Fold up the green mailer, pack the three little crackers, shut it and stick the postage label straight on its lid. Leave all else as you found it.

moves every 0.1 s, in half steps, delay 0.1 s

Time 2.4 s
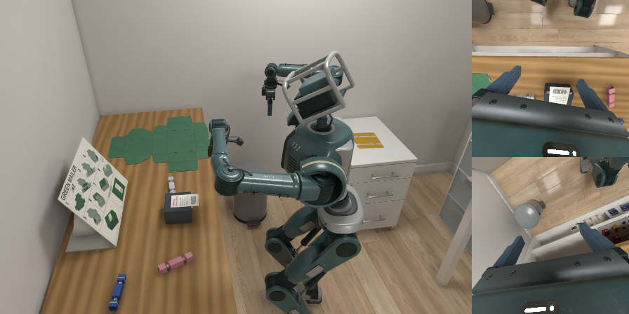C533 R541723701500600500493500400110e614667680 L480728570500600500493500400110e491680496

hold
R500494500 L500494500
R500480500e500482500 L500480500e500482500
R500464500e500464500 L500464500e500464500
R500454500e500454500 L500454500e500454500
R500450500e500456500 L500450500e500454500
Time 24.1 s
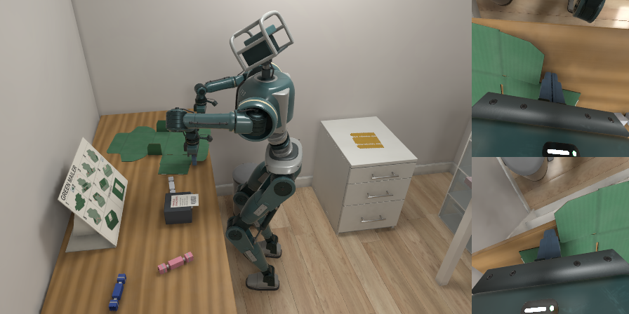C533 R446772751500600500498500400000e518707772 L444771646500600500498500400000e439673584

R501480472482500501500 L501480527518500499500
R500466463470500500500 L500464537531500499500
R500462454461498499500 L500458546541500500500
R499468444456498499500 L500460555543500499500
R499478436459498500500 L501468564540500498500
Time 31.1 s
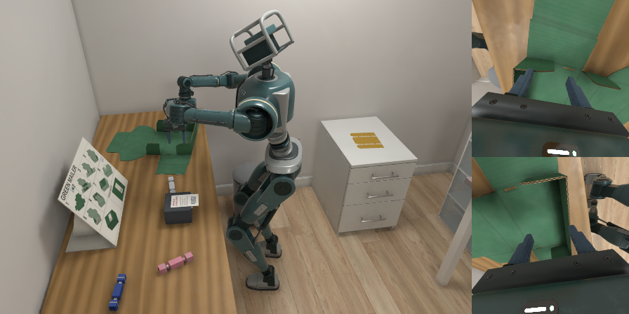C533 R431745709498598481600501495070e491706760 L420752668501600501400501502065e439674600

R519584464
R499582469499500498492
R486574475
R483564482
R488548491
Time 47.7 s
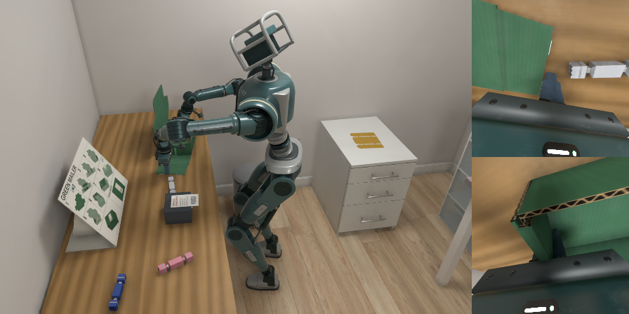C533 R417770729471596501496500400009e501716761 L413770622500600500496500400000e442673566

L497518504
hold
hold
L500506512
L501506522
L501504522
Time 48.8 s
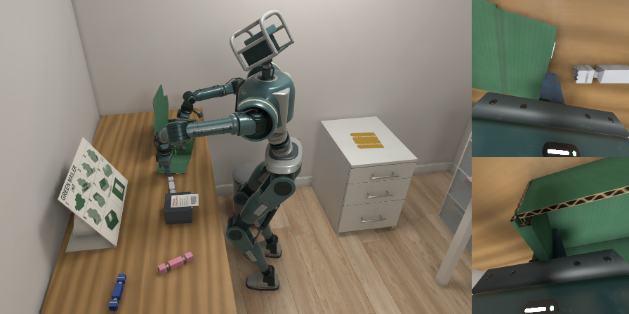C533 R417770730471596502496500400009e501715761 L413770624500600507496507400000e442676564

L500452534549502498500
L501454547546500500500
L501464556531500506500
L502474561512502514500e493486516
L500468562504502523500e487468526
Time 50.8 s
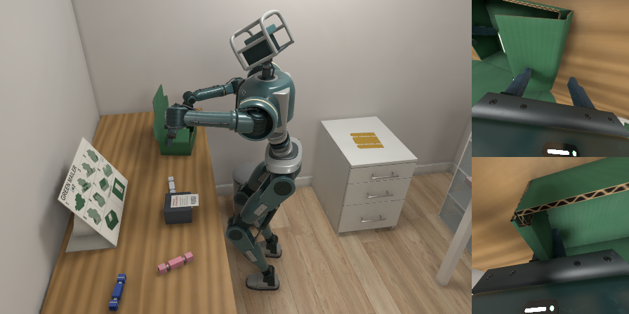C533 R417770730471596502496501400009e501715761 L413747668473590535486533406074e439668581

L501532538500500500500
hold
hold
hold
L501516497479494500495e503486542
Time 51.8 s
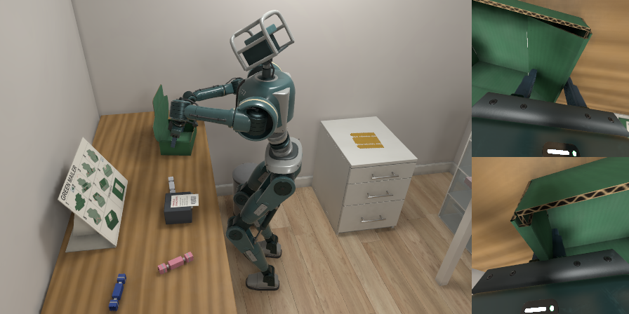C533 R417770730471596502496501400009e501715761 L414758674470595508494507400049e440671604

L501550486493498499490
L498542485497500499479
L497530486
L497510486500500500475
hold
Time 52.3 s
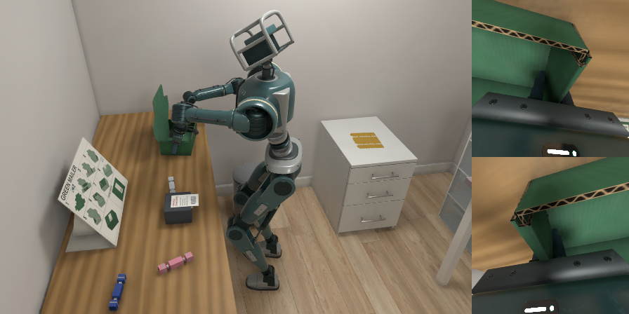C533 R417770730471596502496501400009e501715761 L414768670471596501496500400020e440677606

hold
hold
L498502501502500499500
hold
hold
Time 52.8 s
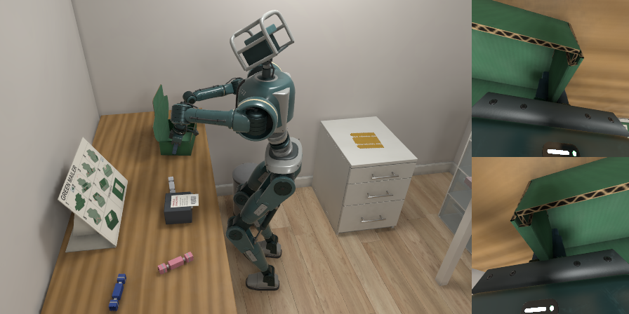C533 R417770730471596502496501400009e501715761 L414768669471596501496499400009e440677605

L498502501502500499505
L498510501
L498520501
L498528501e501514506
L498536501e502516508
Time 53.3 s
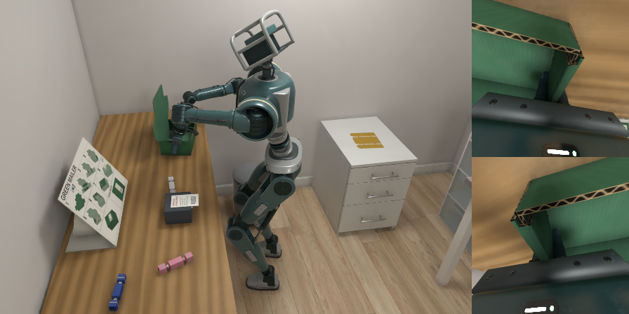C533 R417770730471596502496501400009e501715761 L414768669470596501496500400009e440678605

L498534501
L498532501502500499505
hold
L498530501502502499500
hold
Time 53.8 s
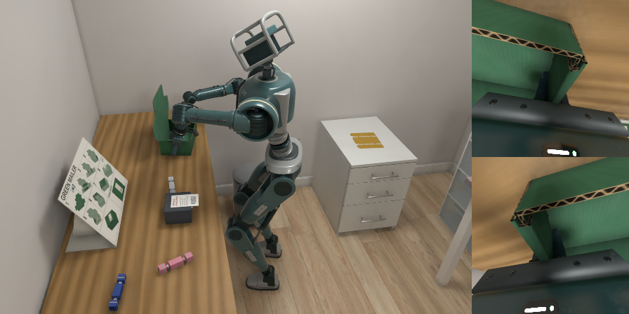C533 R417770730471596502496501400009e501716761 L414769669470595501496499400009e440678606

hold
L498534501502502499507
L498536501
L498536501
hold
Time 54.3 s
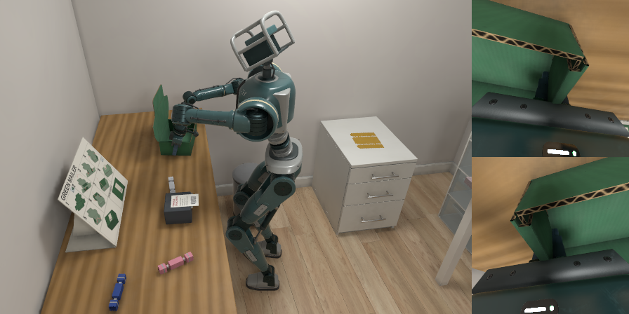C533 R417770730471596502496501400009e501716761 L414770669471596501496500400010e440678606

hold
R501508497 L498518501
R499502494 L498504496
R501502477 L497502479
R502502453498502501500 L495502457
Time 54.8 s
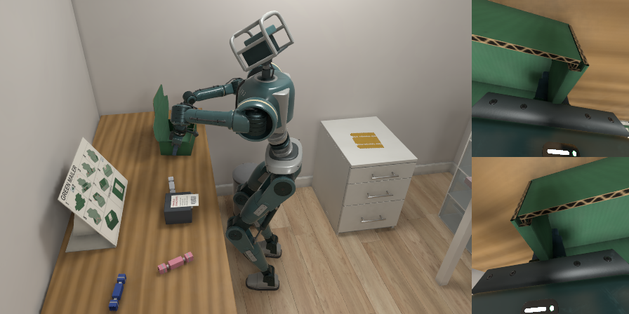C533 R417770729471596502496500400009e501716761 L414770668472596501496500400010e440678605

R502502430 L494502435501504502500e492480445
R502502417498504501500 L494502419501504502500e493478433
R503502407 L494502410501504502500e496492413
R502502405498502501500 L495504409e501504406
R503502407498502501500 L495504409501502502500e507504405
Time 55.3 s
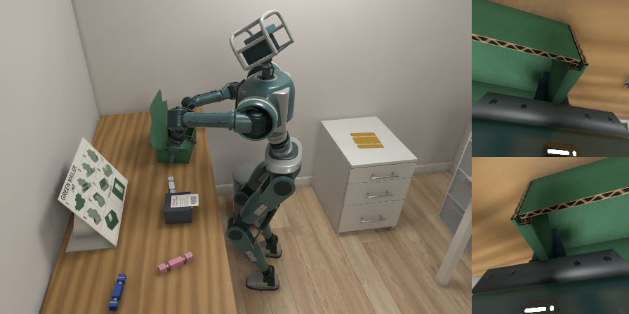C533 R418770709472596503493500400009e495719754 L413770649471596502493500400010e438675589

R503502409499502503500 L493502413501504502500e512512406
R503502423499502503500 L493502426e514514422
R501502440499502503500 L496504443501502502500e513506445
R501502456 L496504459e511498462
R500504466 L497504470e508500473
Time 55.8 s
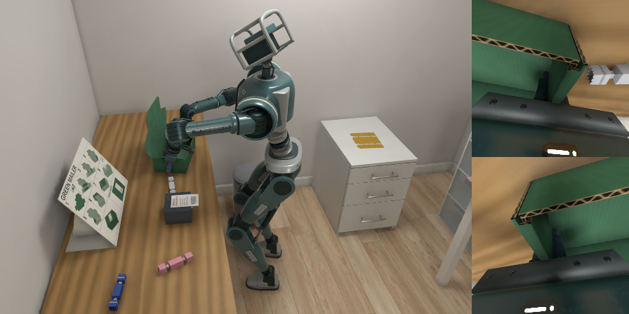C533 R419770690472596503490501401009e487723742 L413770629471596503490500401009e441676568

R500502479 L497504481e506498485
R500502491 Le502500492
hold
hold
E502500
E518502
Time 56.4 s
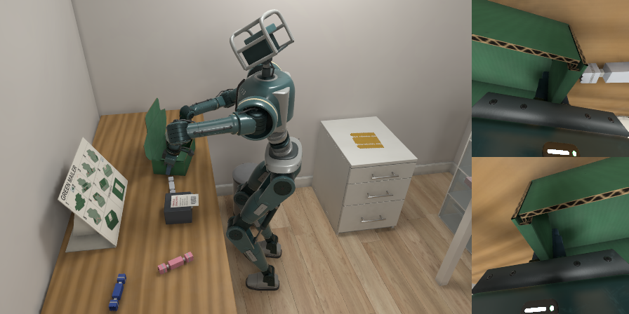C533 R419770687472596503490501401009e486724739 L413770626471596503490500401009e442675564

E547504
E582507
E610509
E623510
E619510
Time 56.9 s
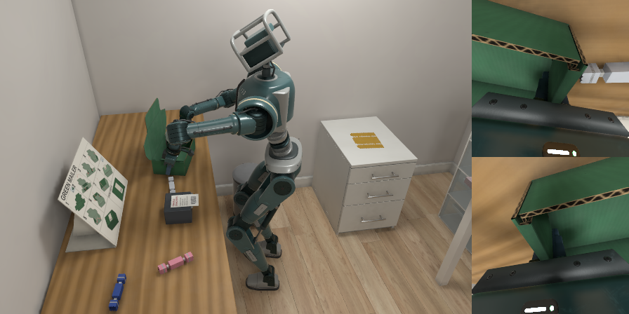C533 R419770686472596503490501401009e486724739 L413770626472596503490500401009e442675564

E597508
E562505
hold
hold
hold
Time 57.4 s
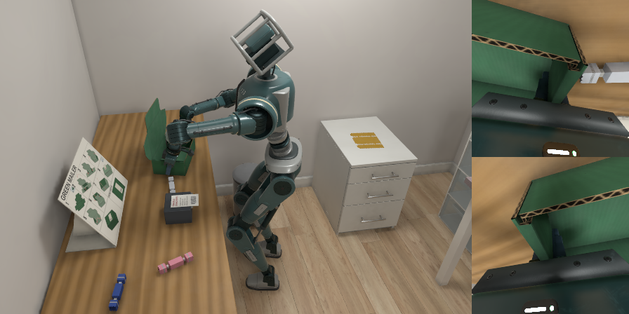C533 R419770686472596503490501401009e486724739 L413770626472596503490500401009e442675564

hold
hold
hold
R500500500500500500500 L500500500500500500500
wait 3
R498500501500500500529 L498500501500500500529
hold
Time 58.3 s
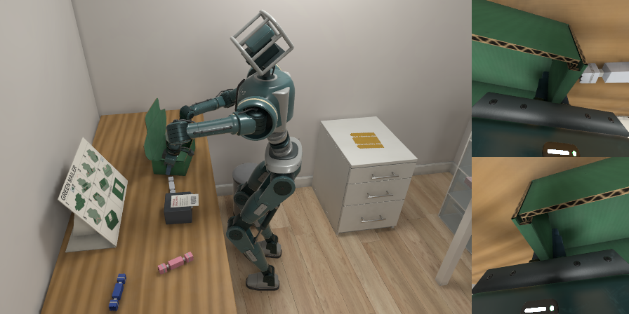C533 R419770686472596503490501401009e486724739 L413770626472596503489500401009e442675564

hold
R500502500
hold
hold
hold
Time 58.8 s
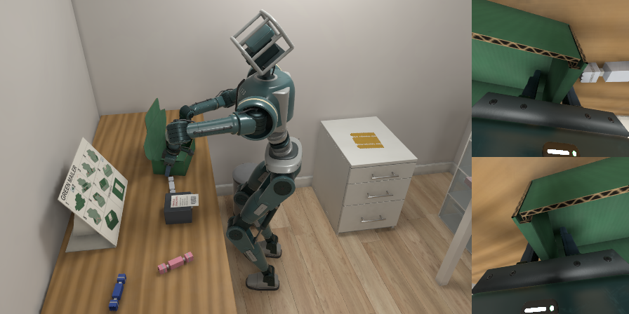C533 R419770686472596503490501401038e486724739 L413770626472596503489500401038e442675564

R498498501499500502500 L498500501
R497492503 L493494504501500502500
R497462503 L493462504
R498420501499500502500 L496422501
R500396500 L500396500e514438479
R500392500 L501394498e515438481
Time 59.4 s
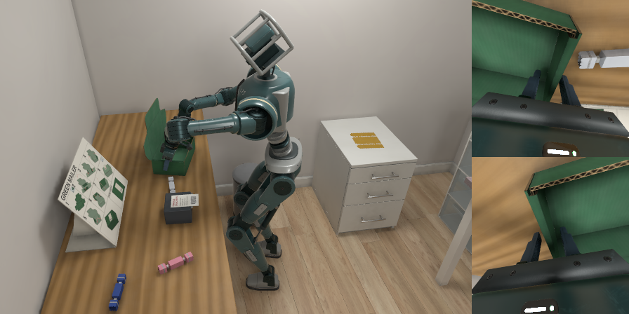C533 R418758687471596503489500401038e484722740 L411758627471596504489501401038e443671562

R515406512 L503412488498512499500e520452470
R538422527501500498505e503466534 L507434475498528499503e529466454
R564452546501500496500e526460567 L513466460499544498500e534486441
R583478560499500496507e550462582 L515494452499554498504
R591496568500500494500e571478581 L516512448499558498500
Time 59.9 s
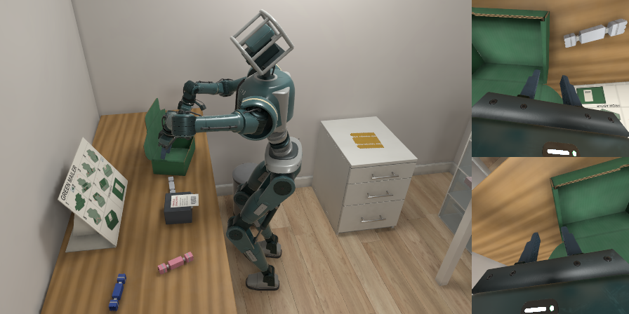C533 R428738694472596503489500401047e483712748 L413741620473596510466500406043e450660551

R593500569500500494500e582484572 L516516446496558499500
R575502553500500494500 L517518445496558499500
R547502533 L516516446498560499503
R523502516 L516518446499560498500e540532453
L517520445497560497500e538530458
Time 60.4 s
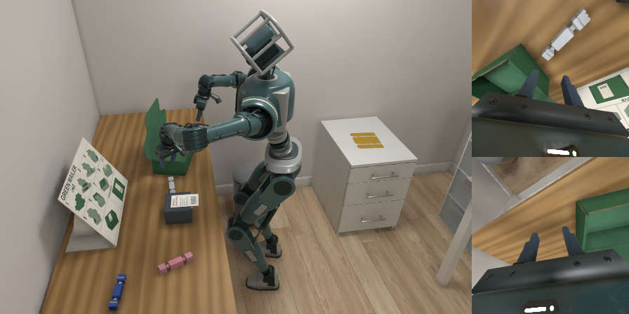C533 R447738708475597502489500401047e501707766 L419745605485596521419500442046e463666533

L516522446496556499500e534526466
L515524450498552499500e527520476
L511528466498538499500
L505534483498520499503
L502528492500508500500
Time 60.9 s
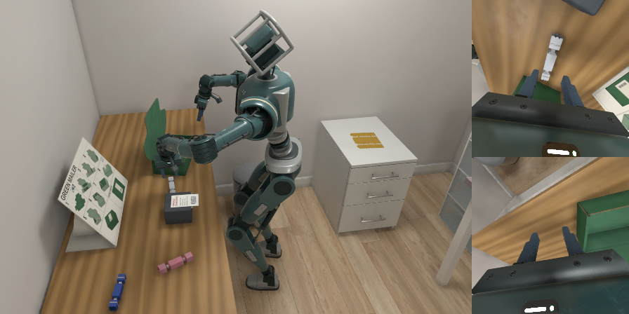C533 R447738708476597502489500401047e501707766 L422751594494597524403500476046e469670527

hold
L500502500500500500500
hold
hold
hold
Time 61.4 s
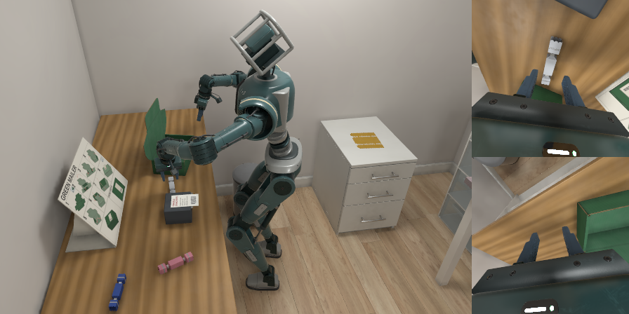C533 R447738708476597502489500401047e501707766 L422754594495597524402500478049e469672527

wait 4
L502544509
L501584519
R498500499 L501586519
L498560514e480532520
L500532508e492522508
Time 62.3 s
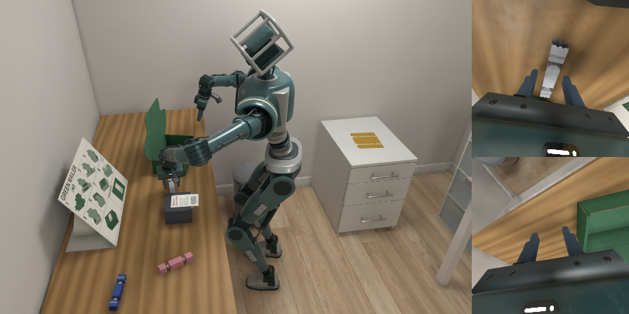C533 R447738708476597502489500401047e501707766 L422769597495597524402501478049e463676532

hold
hold
L500498500500500500497
hold
hold
L500500500500500500497
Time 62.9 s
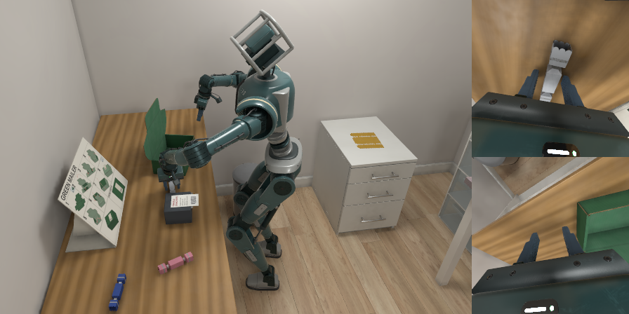C533 R447738708476597502489500401047e501707765 L422771598495597524402500478046e462679533

hold
L500500500500500500497
hold
L500500500500500500497
hold
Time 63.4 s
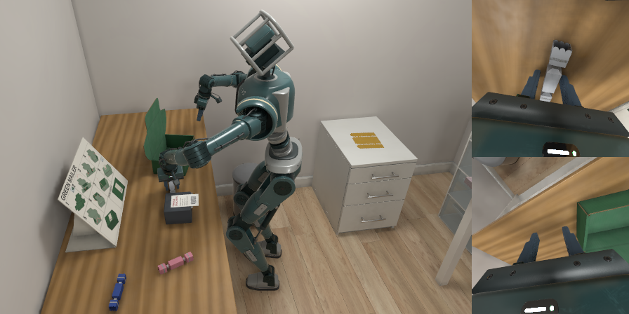C533 R447738708476597502489500401047e501707765 L422771598495597524402500478040e462679533

L500500500500500500497
hold
L501500498500500500497
hold
L500500500500500500497
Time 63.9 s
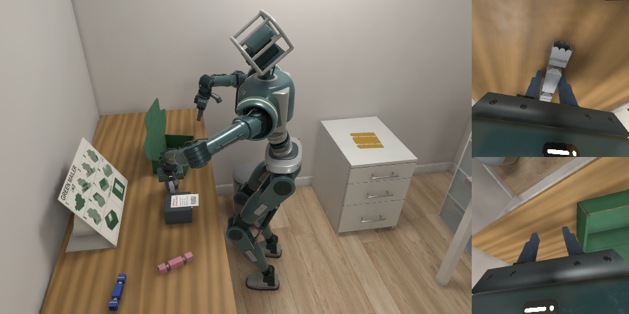C533 R447738708476597502489500401047e501707765 L422771598495597524402500478031e462679533

hold
L500502500500500500497
hold
L500500500500500500497
hold
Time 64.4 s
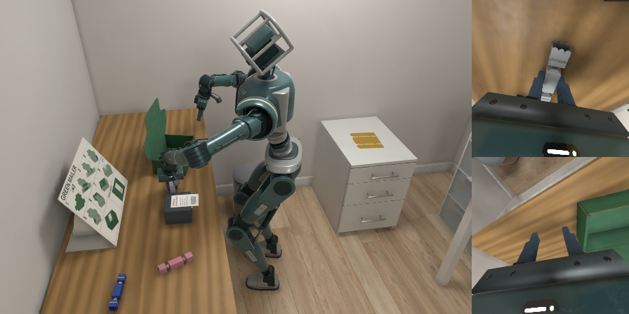C533 R447738708476597502489500401047e501707765 L422771598495597524402500478024e462679533

L500500500500500500497
L500500500
hold
L500500500500500500497
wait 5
L499500498
hold
hold
hold
L501452496
L502406492
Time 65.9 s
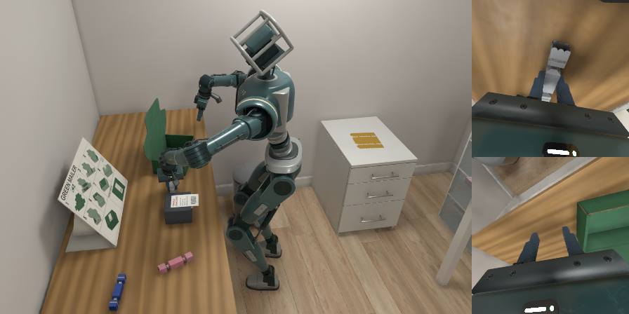C533 R447738708476597502489500401047e501707765 L422771598495597524402500478023e462679533

L500386500500494500500
L499396512500484500500e515462490
L494420538501468498500
L490450560501452498500
L489478574500444500500
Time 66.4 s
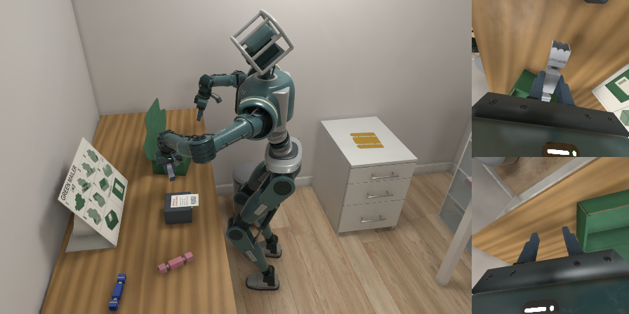C533 R447738708476597502489500401047e501707765 L422746600492597523406500466023e467670529

L487492577500442500500
L487498579501442498500
L487500577501442498500e445484574
L488500575500442500500
L488500575500440500500
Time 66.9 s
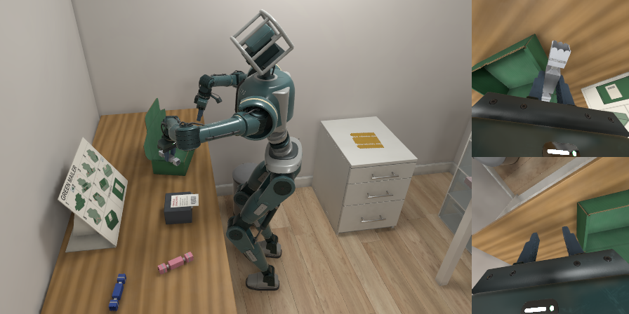C533 R447738708476597502489500401047e501707765 L418743620482597516436501423023e452667545

L488502575502440501500
L489510574502444501500
L492536560500454500500
L495566542500466500500
L497590520502482501500e486544546
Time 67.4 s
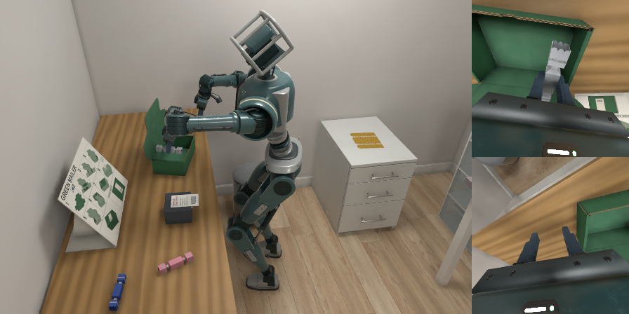C533 R447738708476597502489500401047e501707765 L415747640476597504482500402023e442668568

L498596506
L500580500
L502560501
L500534500
L501516498500500500515
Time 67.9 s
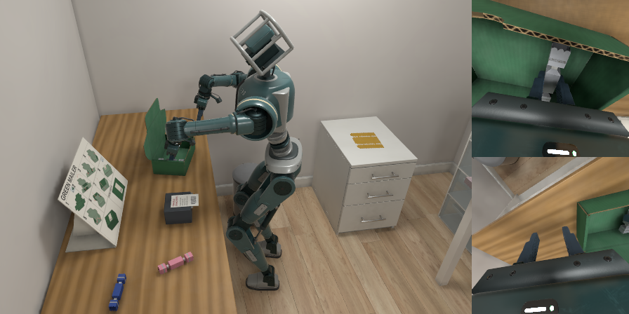C533 R447738708476597502489500401047e501707765 L415768642476597503489501401023e439680575

hold
L500502500
hold
hold
hold
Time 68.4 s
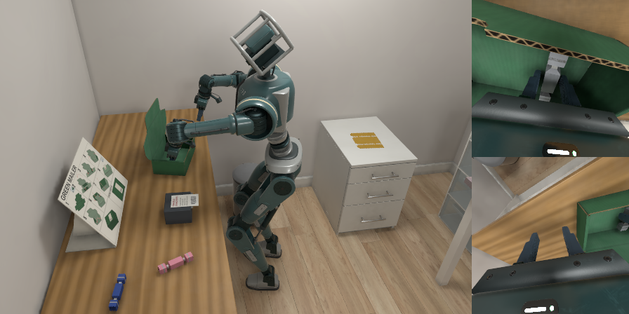C533 R447738708476597502489500401047e501707765 L415770642476597503489501401038e440681576

L500494500
L500464500
L501430498
L500406492e505438481
L503400480500498500500e510434472
L509416451498494499500e519448445
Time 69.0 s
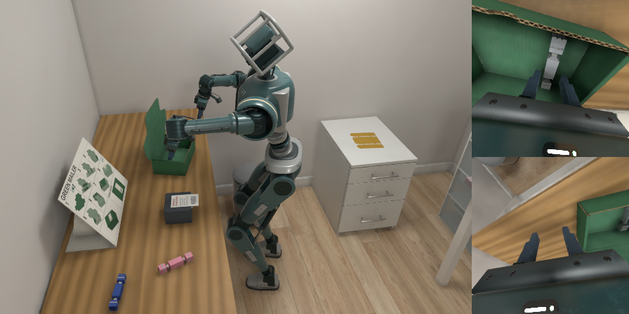C533 R447738708476597502489500401047e501707765 L415757642476597503489501401038e440674573

L515440421498490499500
L519472399500488500500
L519492391500488500503
L520504387500486500500e555500405
L519504389498486499500e559502412
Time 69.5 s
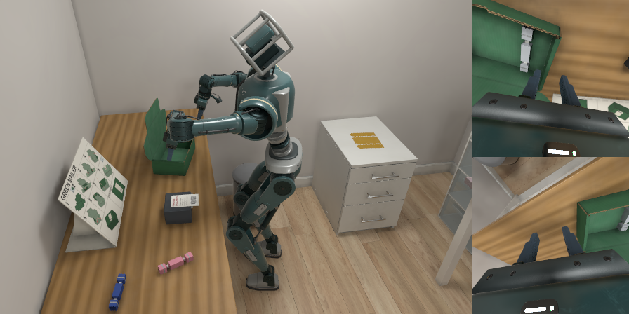C533 R447738708476597502489500401047e501707765 L419744621475597501498501400041e449666551

L519504389498486499500e566508414
L519504389500486500500e579512414
L520506387500488500500e588518418
L521504390499488498500
L521504390498486499500
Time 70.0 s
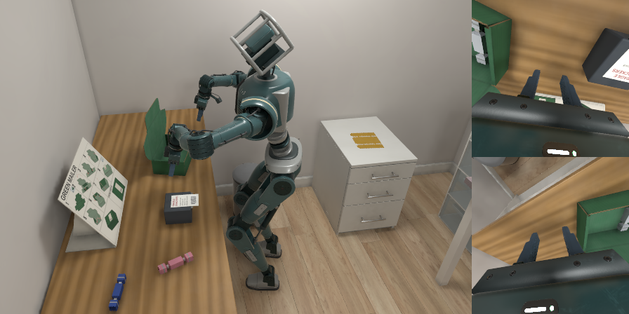C533 R447738708476597502489500401047e501707765 L424745591475597499510501401041e469668528

L519504389498486499503
L520504387498486499500
L519504389500486500500
L519504389500486500500
L519504389498486499500
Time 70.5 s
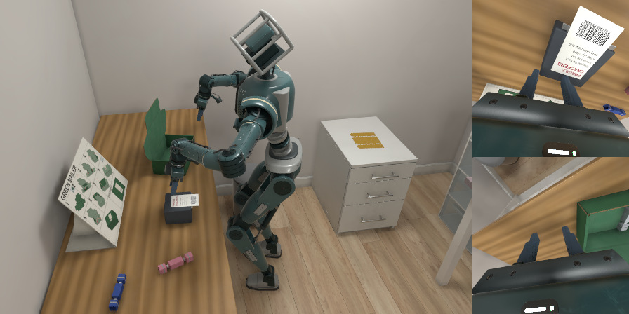C533 R447738708476597502489500401047e501707765 L430746561476597495523501403044e496677514

L522504388498488499500e587534492
L522504388500488500500e579536498
L519504389500486500500e568528502
L519504389498486499503e555522504
L519504389498486499500
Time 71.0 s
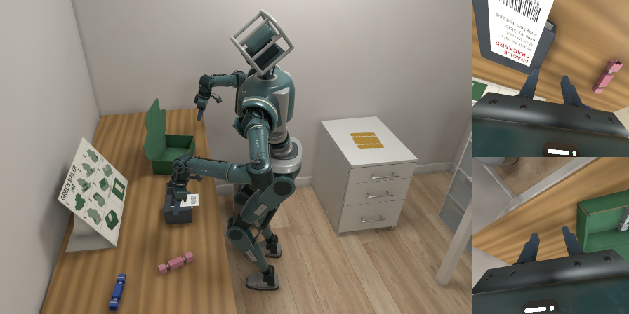C533 R447738708476597502489500401047e501707765 L436747531477597493534501406044e519685512

L521504390498486499500
L521504390500486500500
L519504391499486502500e522508504
L519508397498488501500e512510503
L518516410498490499500e502504501
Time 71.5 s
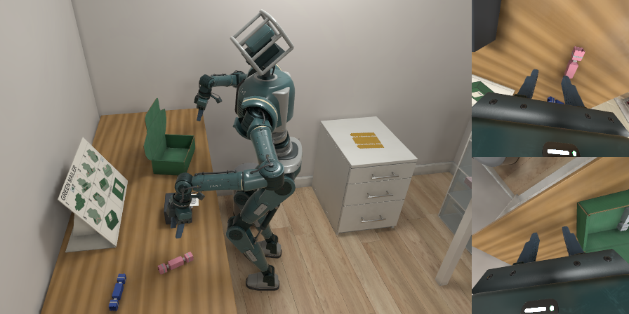C533 R447738708476597502489500401047e501707765 L441748502478597490546501411047e528688513

L510524440498492499500e498498499
L503530474e494504500
R500500500 L500520494e496504501
L501508498500500500500
hold
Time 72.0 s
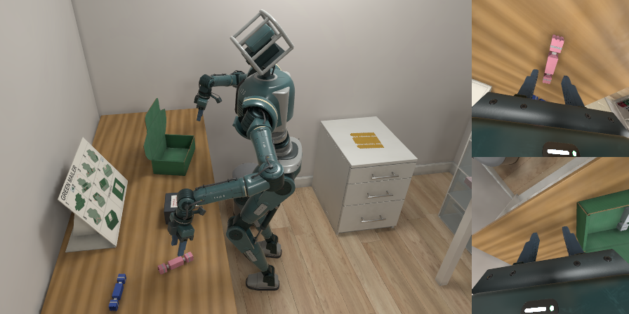C533 R447738708476597502489500401047e501707765 L444754488479597488550500414047e527689513

hold
hold
hold
L494544498
L487584494
L486586492
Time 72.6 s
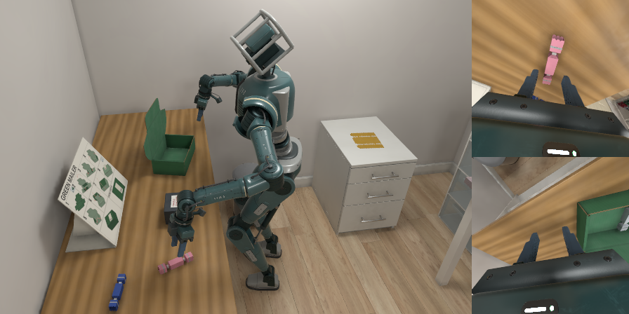C533 R447738708476597502489500401047e501707765 L443757488479597488550500414047e526689513

L489560495e462482494
L495530497e474488497
L498510499e490498499
L498500499e498496499
L502502501500500500497
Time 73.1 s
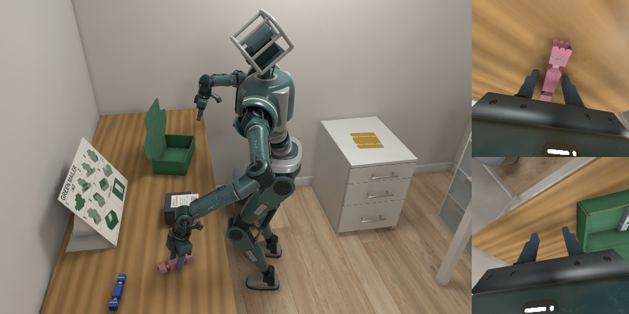C533 R447737708475597502489500401047e501706765 L441771487479597488550500414047e518685512

hold
L500500500500500500497
L501500498500500500497
L500500500500500500497
L500500500500500500497
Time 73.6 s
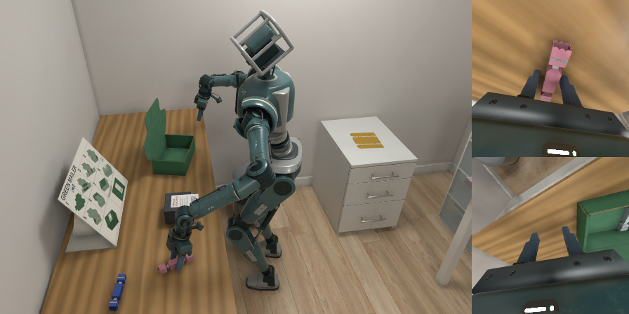C533 R447738708476597502489500401047e501707765 L441771487479597488550500414041e518685512

L500500500500500500497
L500500500500500500497
L500500500500500500497
L500500500500500500497
L500500500500500500497
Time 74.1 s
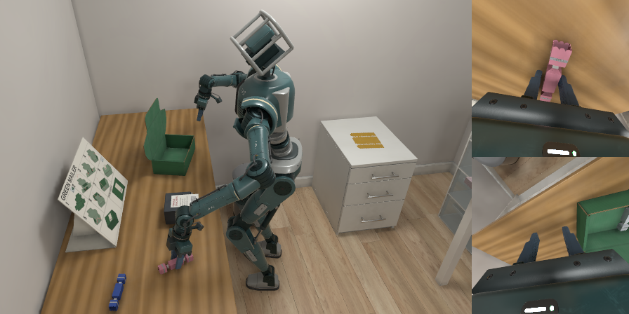C533 R447738708476597502489500401047e501707765 L441771487479597488550500414032e518685512

L500500500500500500497
L500500500500500500497
L500500500500500500497
L500500500500500500497
L500500500500500500497
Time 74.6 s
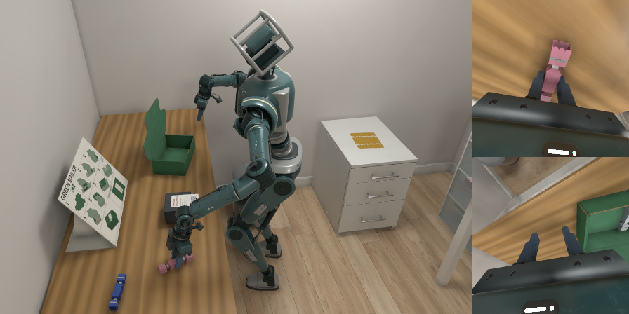C533 R447738708476597502489500401047e501707765 L441771487479597488550500414026e518685512

L500500500500500500497
hold
L500500500500500500497
hold
L500500500500500500497
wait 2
L503454503
L509408506
L510390515500502500500
